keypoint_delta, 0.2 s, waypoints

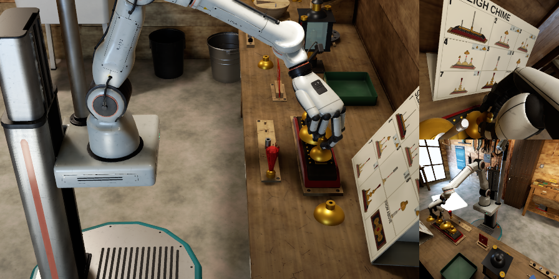R 306 915 1336, 1 100 1, 62 0 -78, 15, tips 20 49 176, 35 84 178, 8 85 178, -14 61 79, -31 59 73. Base. Camera 1040, -1 57 82, 100 1 0

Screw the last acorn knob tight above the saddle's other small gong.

R503499501514500490483500506t505520494i498491497m501493497r500500499l501500500 B500500500
